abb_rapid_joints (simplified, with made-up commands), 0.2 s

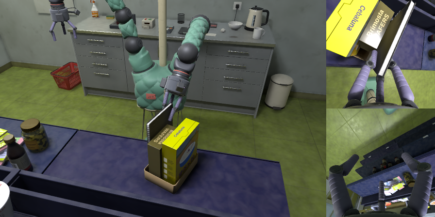R joints 17 -7 9 81 -19 91 -19, 375 -436 322, 0 0 -100, 0 100 0, 102. L joints -3 31 25 41 -7 47 -143, 797 166 202, 58 -23 -78, 43 -73 53, 21. Torso joints 265. Camera 1507 288 743, -80 -15 -57, -18 98 -1
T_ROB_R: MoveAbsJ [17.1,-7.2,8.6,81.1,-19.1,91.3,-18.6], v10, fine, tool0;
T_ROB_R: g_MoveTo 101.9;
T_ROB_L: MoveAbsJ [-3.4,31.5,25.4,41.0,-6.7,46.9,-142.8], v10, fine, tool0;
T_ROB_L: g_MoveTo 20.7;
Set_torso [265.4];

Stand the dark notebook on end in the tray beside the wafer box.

T_ROB_R: g_MoveTo 102.0;
T_ROB_L: MoveAbsJ [-3.1,30.8,26.3,42.0,-6.5,45.4,-143.1], v20, fine, tool0;
T_ROB_L: g_MoveTo 0.0;
